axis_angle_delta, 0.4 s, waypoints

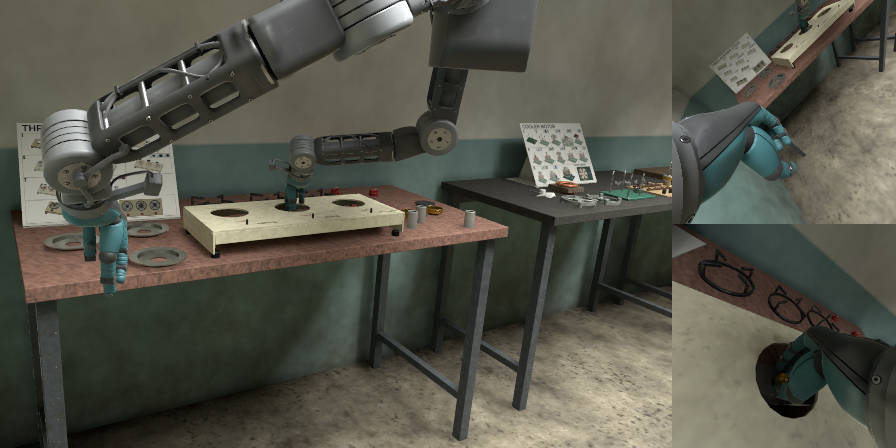R 451 -352 54, 0 0 -100, 34 -94 0, 19, tips 15 30 124, 24 64 125, 6 63 125, -10 41 62. L 464 537 178, -1 0 -100, -42 91 0, 27, tips 15 -26 125, 24 -68 125, 6 -68 125, -10 -40 66. Base. Camera 30 1212 490, 17 -95 -27, -98 -20 6

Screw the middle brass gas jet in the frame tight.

right position: -0.1 -0.1 -0.1; rotation: -0.01 -0.01 1.00 46.4; thumb: 0.0 0.1 0.0; index: 0.0 0.0 0.0; middle: 0.0 0.0 0.0; ring: 0.0 0.0 0.4
left position: 0.0 0.0 0.0; gripper: 2.7; thumb: 0.0 0.0 0.0; middle: 0.0 0.0 0.0; ring: 0.0 0.0 0.0
base: 0.0 0.0 0.0
